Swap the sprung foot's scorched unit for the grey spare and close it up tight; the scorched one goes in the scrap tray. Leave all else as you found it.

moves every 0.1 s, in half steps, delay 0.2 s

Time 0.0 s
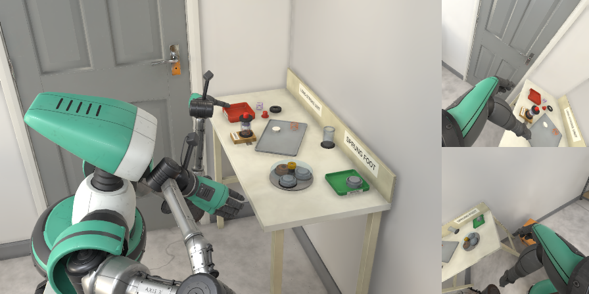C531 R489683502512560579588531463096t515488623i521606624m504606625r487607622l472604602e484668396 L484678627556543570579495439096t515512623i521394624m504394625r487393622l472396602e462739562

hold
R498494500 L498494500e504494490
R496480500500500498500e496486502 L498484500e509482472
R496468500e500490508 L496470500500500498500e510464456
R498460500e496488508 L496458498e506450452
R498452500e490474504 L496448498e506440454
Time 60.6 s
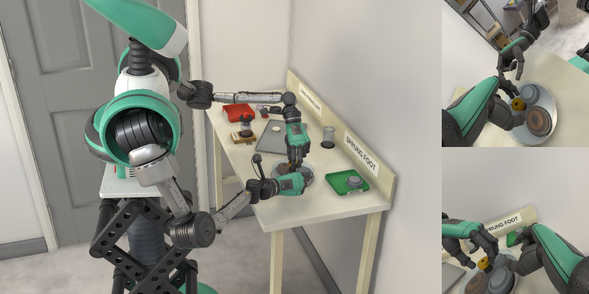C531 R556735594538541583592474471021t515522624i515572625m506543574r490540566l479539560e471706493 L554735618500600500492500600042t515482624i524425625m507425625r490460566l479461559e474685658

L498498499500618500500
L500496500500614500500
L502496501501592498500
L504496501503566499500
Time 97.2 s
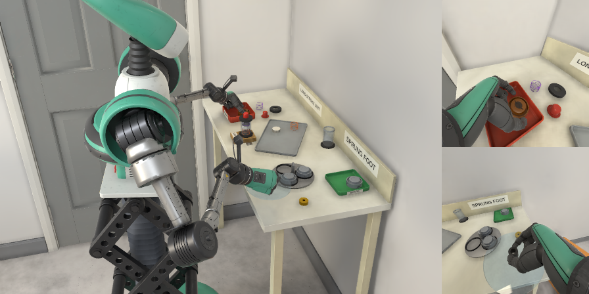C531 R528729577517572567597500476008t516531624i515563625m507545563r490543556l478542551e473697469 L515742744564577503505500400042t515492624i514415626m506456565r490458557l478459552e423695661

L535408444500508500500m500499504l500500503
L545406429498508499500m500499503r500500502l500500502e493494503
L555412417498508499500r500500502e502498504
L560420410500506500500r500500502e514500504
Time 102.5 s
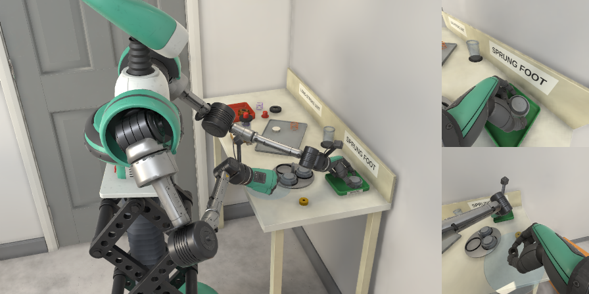C531 R528729577517572567597500476008t516530624i515563625m507545563r490543556l478542551e473697469 L606745603567571479471500404037t515489624i515418626m506456575r490460566l479461559e489691617

Lt500499500i500502500
Lt500493499i500507499m500500498r500500498l500500499
Lt501487498i501512498m500500497r500500497l500500497
Lt501486498i501513498m500500497
L501496498t501484498i501515498m500500497r500500497
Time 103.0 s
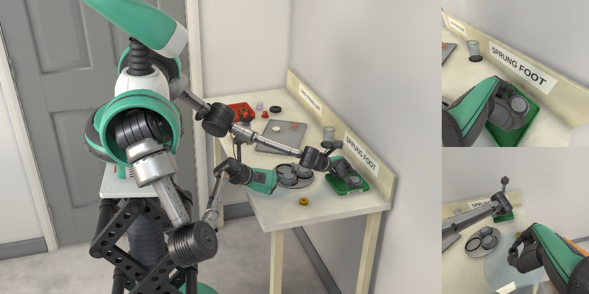C531 R528729577517572567597500476008t516530624i515563625m507545563r490543556l478542551e473697469 L606744602567571479471500404033t515486624i515420626m506456574r490460566l479461559e489691617

L500490500m500500497r500500497l501499497
L500478500m500500497
Rt502516495 L498466506m500500497r500500497
L493448514t501486498i502514498m500500497r500500497l500500498
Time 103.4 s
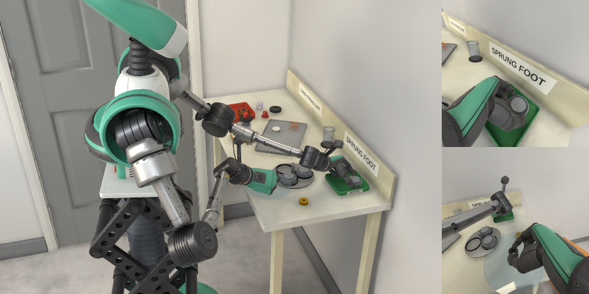C531 R528729577517572567597500476008t516530624i515563625m507545563r490543556l478542551e473697469 L606744602567571479471500404031t515485624i515422625m506456570r490460562l479461556e489691617

L485436531t501491499i501509499m500500497l500500498
L473426552500502500500t500494499i500505499m500500497r500499497l500500498e470514571
L463424571t501496500i500502500m500500497l500499499e460512586
L447432585498504499500t501497500i500501500m500499499r499498500e447512595
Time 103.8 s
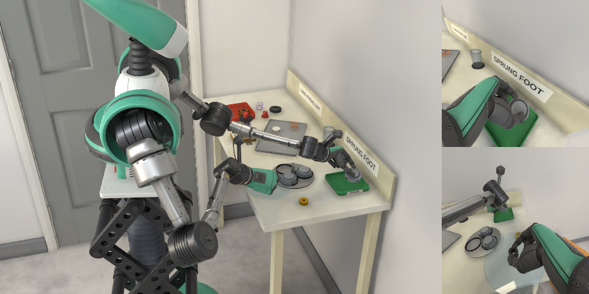C531 R528729577517572567597500476008t515531624i515563625m507545563r490543556l478542551e473697469 L604734605567571480471500404020t515478624i516430625m506456567r490460559l479460553e486693623

L433444587498504499500t500498500i500500501m500500502l500500501e433510595
L414462582501504498500t500499500m500500503r500500503l500500502e420506596
L402478569501506498500t500497500i500503500m500501504r500500503l500501503
L390502547500508500500m500500504r500501503l500501503
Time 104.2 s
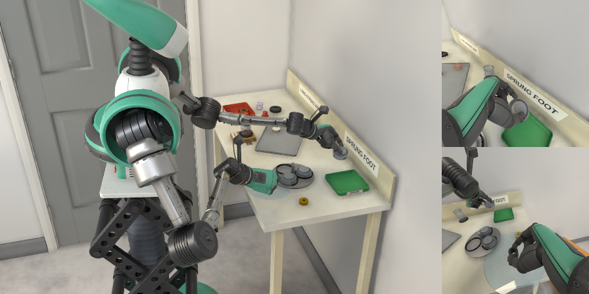C531 R528729577517572567597500476008t515531624i515563625m507545563r490543556l478542551e473697469 L594720621567571478469500405021t515478624i515429625m506456565r490458558l479459552e475695642

L384518527500510500500r500500503l501501503
L383540507500510500500m500500503e397488559
L390554492500510500500r500500502e404482547
L406564483499510502500t500498499m500500502l500500501e421484532
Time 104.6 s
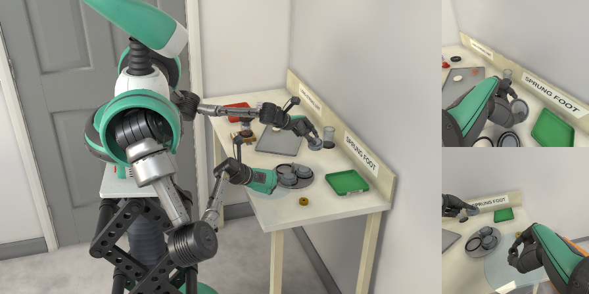C531 R528729577517572567597500476008t515531624i515563625m507545563r490543556l478542551e473697469 L572719631566571475464500407020t515478625i515429626m506456569r490459562l478460556e455695658

L424562484499510502500
L449550486500508500500r500500501l500500501
L471532493500506500500m500500501
L488518497i500502499
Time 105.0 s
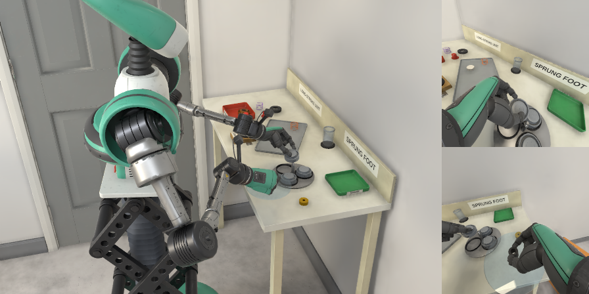C531 R528729577517572567597500476008t515531624i515563625m507545563r490543556l478542551e473697469 L552731629564571470457500410021t515478624i515429626m506457572r490459563l479461557e439692665

L496508499
L498502499
L498500499i500502500
hold
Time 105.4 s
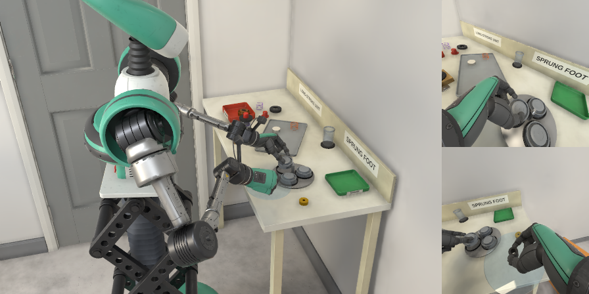C531 R528729577517572567597500476008t515531624i515563625m507545563r490543556l478542551e473697469 L548736627563571468455500411021t515478624i515429625m506457572r490459564l479461558e435692666

hold
L501500503496500502500
L503502507489500505500
L503504509485500509500
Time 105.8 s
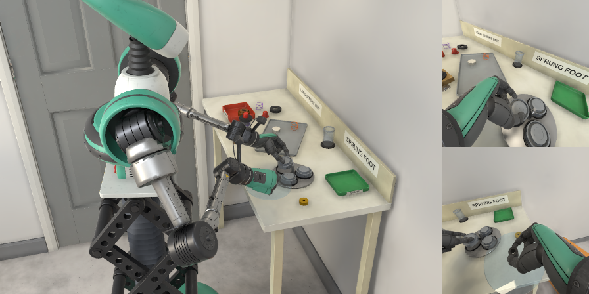C531 R528729577517572567597500476008t515531624i515563625m507545563r490543556l478542551e473697469 L548736627563571468455500411021t515478624i515429625m506457572r490459564l479461558e435692666

L504504512481500511500
L504506512482500510500
L503510509486500507500
L499514504491500506500
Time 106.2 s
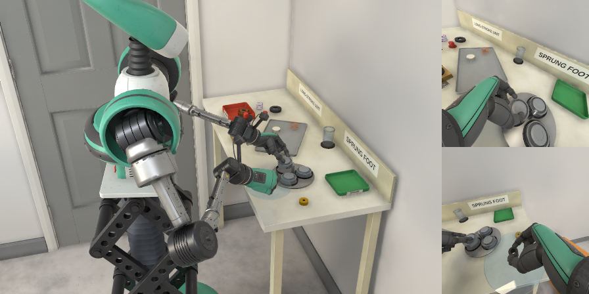C531 R528729577517572567597500476008t515531624i515563625m507545563r490543556l478542551e473697469 L549737629559571461455489411021t515478624i515429625m506457572r490459564l479461558e436690668

L499514502
L499512502
L500510500
hold
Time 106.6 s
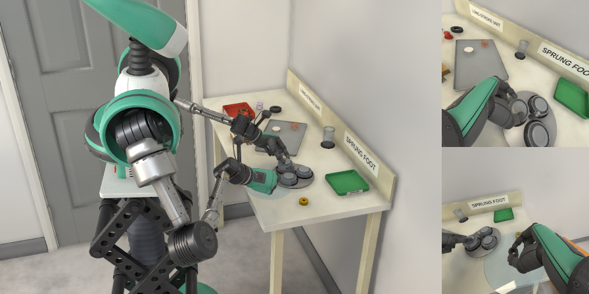C531 R528729577517572567597500476008t515531624i515563625m507545563r490543556l478542551e473697469 L549739630556570456456480413021t515478624i515429625m506457572r490459564l479461558e436689668

hold
hold
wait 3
L500502500498500499500
L500504500497500498500
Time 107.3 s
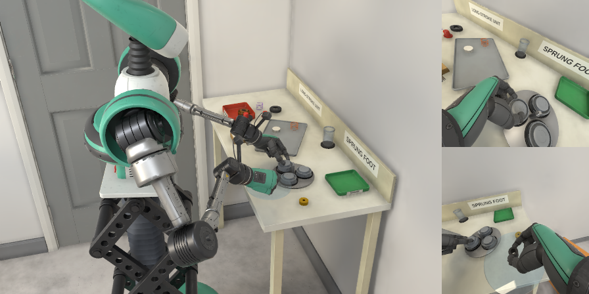C531 R528729577517572567597500476008t515531624i515563625m507545563r490543556l478542551e473697469 L549740630556570456456480413021t515478624i515429625m506457572r490459564l479461558e436690668

L499508502497500498500
L499512502
L500510500498500499500
L500508500e503498502
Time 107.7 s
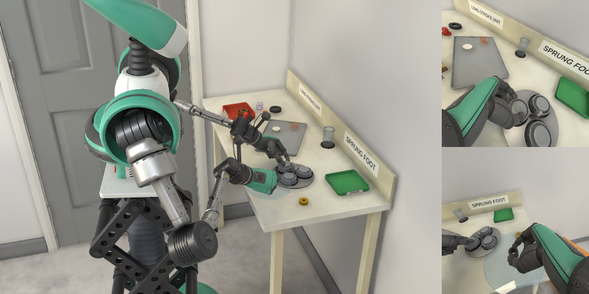C531 R528729577517572567597500476008t515531624i515563625m507545563r490543556l478542551e473697469 L549742630557569455455479413021t515478624i515429625m506457572r490459564l479461558e435690668

hold
hold
hold
Lt500498500i500501500l500500501
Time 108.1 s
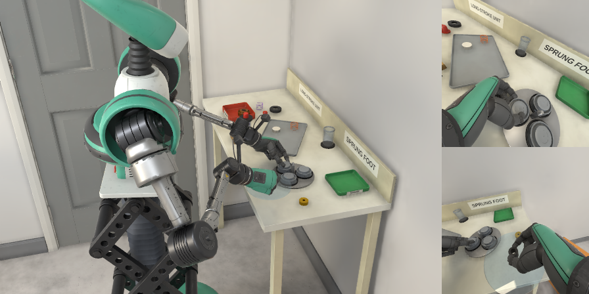C531 R528729577517572567597500476008t515531624i515563625m507545563r490543556l478542551e473697469 L549743630557568454455479413021t516479624i515429625m506457572r490459564l479461558e436690668

L500500500499498502500t500503500i500496500m500500501r500501501
Lt500508500i500490500m500500502
L498498499500498500500t499510500i500489500r500500502l501500501
L498496499t499509500r500500501
L497488501500502500500t500504500
L495474504t500501500
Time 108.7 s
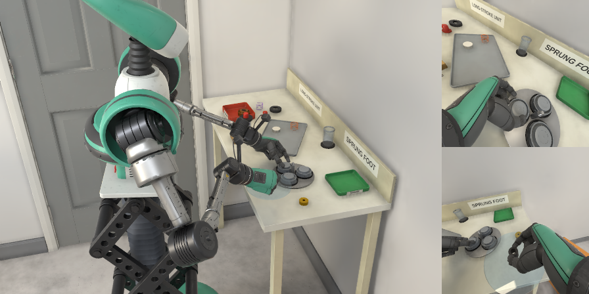C531 R528729577517572567597500476008t515531624i515563625m507545563r490543556l478542551e473697469 L549743630557568455456479413034t515486624i515420626m506457574r490460566l479461559e436690668

L493464507
L494466506
L497474505
Rt501515495i503483494 L497486501
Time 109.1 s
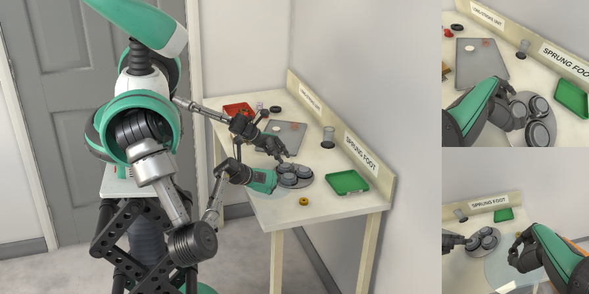C531 R528729577517572567597500476008t515531624i515563625m507545563r490543556l478542551e473697469 L548737631557568454456479413037t515489624i515418625m506457574r490460566l479461560e435687671

L499492502
hold
hold
hold
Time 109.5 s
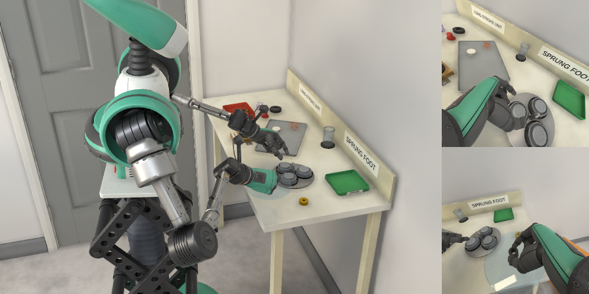C531 R528729577517572567597500476008t514530624i516563625m507545563r490543556l478542551e473697469 L547735631557568454456478413037t515489624i515418625m506457574r490460566l479461560e435686672

R506494509 L505488503502500497500
R516488523500498500500 L512472508505498496500
R529480543500496500500t504515496 L521450516507496493500
R540478563500494500500 L528432523508494491500e517486511
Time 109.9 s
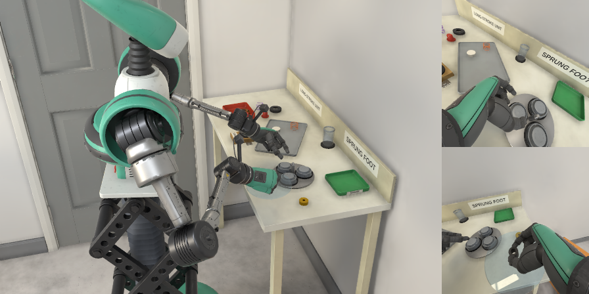C531 R529728578517572567597500476008t514530624i516563625m507545563r490543556l478542551e473697470 L548733632558568455455480413037t515489624i515418625m506457574r490460566l479461560e435686672

R554480581500492500500 L536410529512492489500e524482514
R562484591500492500500 L541400532513492487500e528484512
R566494596500492500500 L541404529513492487500e527488506
R564506595500492500500 L534418525512494489500e526490505
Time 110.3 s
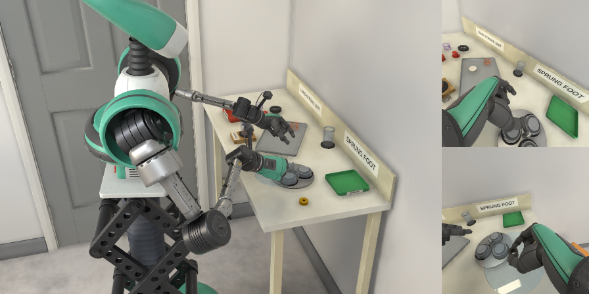C531 R538725592513572568598500481008t515530624i516562625m507545563r490543556l478542551e481698481 L554718637564567463459489410037t515489624i515418625m506457574r490460566l479461560e438683674

R558514586500494500500 L524440518508496491500
R548520572500496500500 L514464512504496493500
R532518550500496500500 L506482506502498497500
R519514529 L502490501
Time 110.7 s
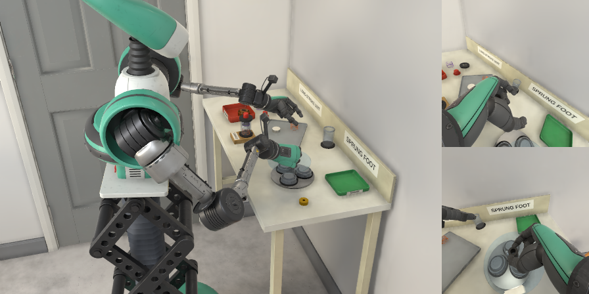C531 R551726611510572569599500486008t515530624i516562625m507545563r490543556l478542551e490696500 L561703642570565470462499408037t515489624i515418625m506457574r490460566l479461560e443681675

R509508511
R504502505 L501498498
R502500501
hold
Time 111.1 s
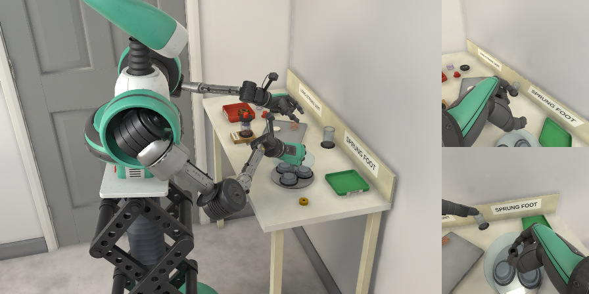C531 R555729617509572569599500487008t515530624i516562625m507545563r490543556l478542551e492694509 L561701643571564471462500407037t515489624i515418625m506457574r490460566l479461560e444681675

hold
hold
hold
hold
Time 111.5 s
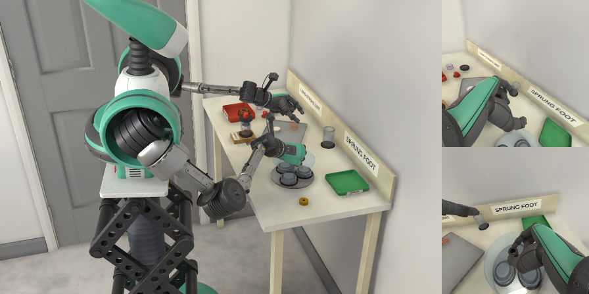C531 R555729617509572569599500487008t515530624i516562625m507545563r490543556l478542551e492694509 L561701643571564471462500407037t515489624i515418625m506457574r490460566l479461560e444681675

hold
R498504499e505496496
R498510499
R499518497
R498522499
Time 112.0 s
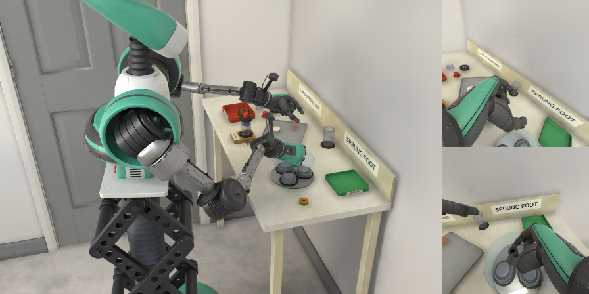C531 R555730617509572569599500487008t515530624i516562625m507545563r490543556l478542551e492694509 L561701643571564471462500407037t515489624i515418625m506457574r490460566l479461560e444681675

R498522499
R498520499
R498516499
R499510502
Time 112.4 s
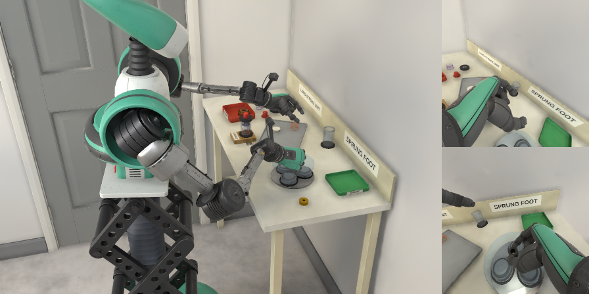C531 R554734617509572569599500487008t515530624i516562625m507545563r490543556l478542551e491695509 L561701642571564471462500407037t515489624i515418625m506457574r490460566l479461560e444681675

R500506500
hold
hold
hold
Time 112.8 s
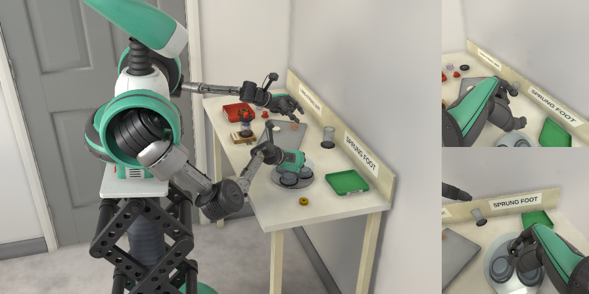C531 R554737617509572569599500487008t515530624i516562625m507545563r490543556l478542551e490696510 L561701643571564471462500407037t515489624i515418625m506457574r490460566l479461560e444681675

R500504500
R500510500t504516495
R497516501
R498516499
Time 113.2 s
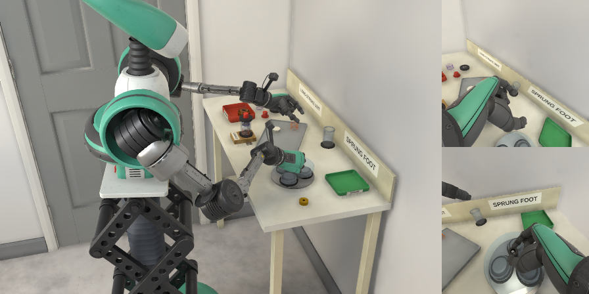C531 R555737617509572569599500487008t515530624i516562625m507545563r490543556l478542551e490696510 L561701642571564471462500407037t515489624i515418625m506457574r490460566l479461560e444681675

R500514500
R500508500
R500502500
hold
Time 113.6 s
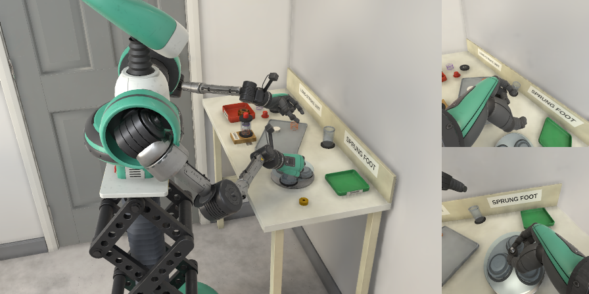C531 R554740617509572569599500487008t517530624i516562625m507545563r490543556l478542551e489696511 L561701642571564471462500407037t515489624i515418625m506457574r490460566l479461560e444681675

hold
Lt500501500i500498500
Lt500505501i502493501m499499511
Rt501516495 Lt500514501i505487501m498488533
Lt500520499i506480499m499459547
Lt500518498i506486499m501445539
Li504490498m502450518
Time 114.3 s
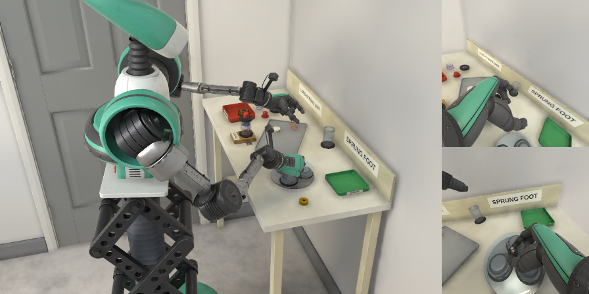C531 R554740617509572569599500487008t517530624i516562625m507545563r490543556l478542551e489696511 L561701642571564471462500407046t515494625i517411626m506456587r490460566l479461560e444681675

Lm502472503
Lm500488499
hold
Lm500498500
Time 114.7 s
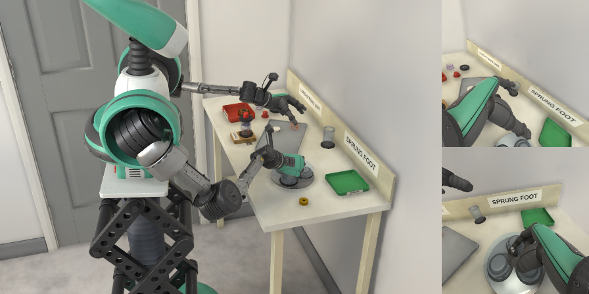C531 R554740617509572569599500487008t517530624i516562625m507545563r490543556l478542551e489696511 L561701642571564471462500407096t515512623i523395625m506398626r490460566l479461560e444681675

Rt500508498i500492498 L504492498502500501500t500490501i500505501m500506500
Rt499500500i500499500 L509478494502502504500t500484501i500511501m500512500
Rt500499500i500501500 L520458487504502508500t500485501i500512501m500512500
R500500500t500498500i500501500 L537438477506504513500t500487500i500511500m500512500
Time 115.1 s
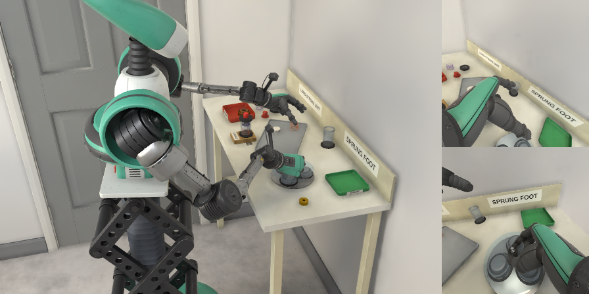C531 R554740617509572569599500487009t517530624i516562625m507545563r490543556l478542551e489696511 L561701642571564471462500407096t515510623i523396625m506395625r490460566l479461560e444681675

R500496500t500498500i500502500 L556426463506506516500t500487500i500511500m500512500
R500490500t500497500i500502500 L574420450508508520500t500492500i500511500m500512500
R501482496t500494500i500507500m500499504r500499504l501498502 L585424436510508521500t500493500i501510500m500512500
R502474487t499495500m500499506l500499503 L591434424510508521500t500496500i501504500m500505500
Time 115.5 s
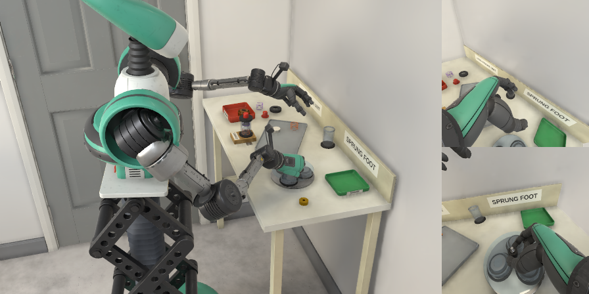C531 R554740617509572569599500487012t516528624i516565626m507545563r490543556l478542551e489696511 L568690638565571472460500408066t515492624i523411626m506411625r490460566l479461560e457682671

R501466469501506498500i499505500m500500507r500498507l501498506e505496467 L586454410510508521500i500504500m500504500e625458412
R500458450503510499500m500500506r500500504l500499504 L572476401513508520500e604454411
R500458423503516499500m500500505r500501503 L548504398513508520500t500494499i499505499m500504499r500500498l500500498e578466415
R500464399503522499500m500500502r500500502l500500502 L520532398511506519500t500499500i500501500m500501500r499500500l500501500e551486423
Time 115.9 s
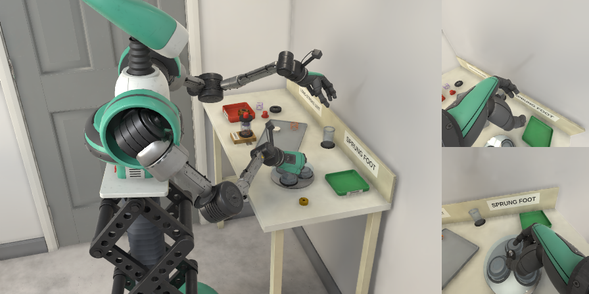C531 R555734613511572569599500484021t516522624i515571626m507544569r490541561l478540555e490696504 L587677621549583474454499411049t515484624i524420626m506421625r490460566l479461560e490675650

R499470385503524499500m500500502 L492556404511506519500i500501500r500500501l500500501e526504438
R499476377504526501500m500500502 L466574413511508519500r500500501l500500501e509518453
R501482376506526499500r500499501l500500501 L446586426513508520500
R500488373504526498500r500499501 L434594437513508520500t500501500
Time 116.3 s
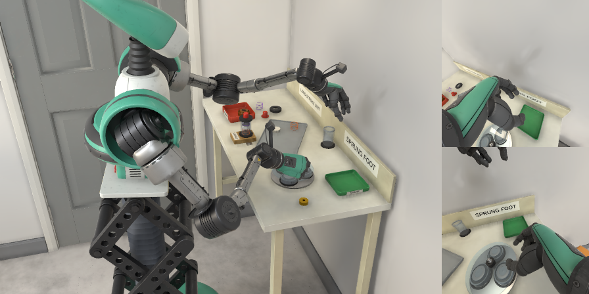C531 R555728595520571568596500472021t516522624i515572626m507544572r490541564l478540558e487697492 L590683603537591479451500413045t515482624i523423625m506423625r490460566l479461559e497673639

R501490371504526498500r500499501e457488416 L429596444513508520500
R501494371503528499500r500500501l501500501e457482419 L428600450513506520500
R503498372503528499500r500500501e455476423 L432602455513506520500
R502504374504526498500e452474428 L435608460513508520500
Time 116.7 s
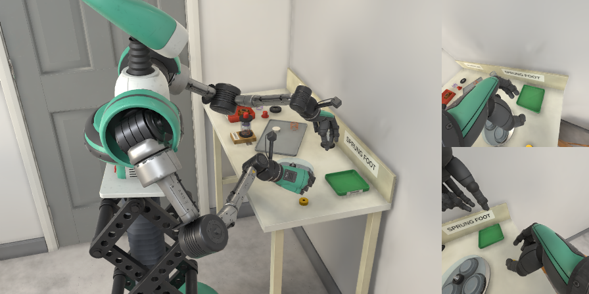C531 R555724569533568565589500455021t516522624i515572626m507544574r490540565l478540559e478697474 L578702590522597486446500416046t515483624i523423626m506423625r490460566l479461560e495680633

R501508371504526498500l500499500e453468430 L444606465513508520500
R500512373502528497500e454466436 L454598472512506518500
R502514381502526497500e459464446 L467576481508504513500
R502518396501522498500e465468458 L481552490506502509500
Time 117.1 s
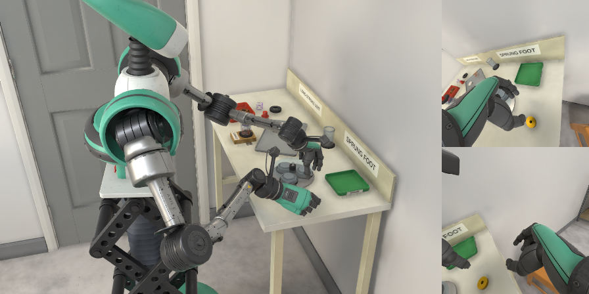C531 R556724542546566559579500439021t516522624i515572626m507544574r490540566l479539559e468691458 L564724581508600495442500419046t515484624i523423626m506423625r490460566l479461560e490687628

R500516421501518498500e475476469 L491530496
R500514450501512498500 L497514498501502503500
R502508472
R502506487500504500500 L500500500
